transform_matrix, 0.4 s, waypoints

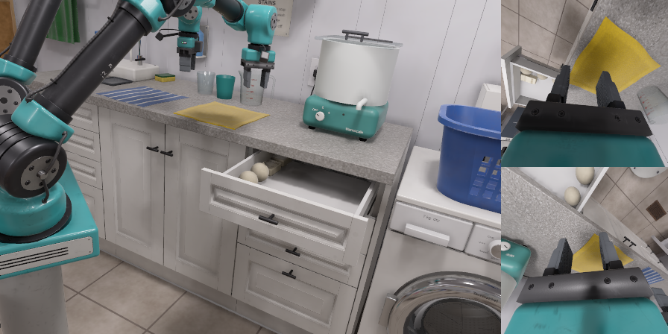R 687 -21 1102, 0 0 -100, -97 23 0, 46. L 575 258 1103, 0 0 -100, 65 76 0, 45. Camera 11 -1024 1325, 52 76 -39, 84 -53 10
right matrix: -0.229 -0.973 -0.003 0.687 -0.973 0.229 -0.001 -0.021 0.002 0.003 -1.000 1.102; gripper: 0.046
left matrix: -0.761 0.649 -0.003 0.575 0.649 0.761 0.003 0.258 0.004 0.000 -1.000 1.103; gripper: 0.045

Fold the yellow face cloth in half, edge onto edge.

right matrix: 0.210 -0.978 -0.003 0.693 -0.978 -0.210 -0.004 0.058 0.003 0.003 -1.000 1.064
left matrix: -0.589 0.808 -0.003 0.579 0.808 0.589 0.002 0.298 0.004 -0.001 -1.000 1.052
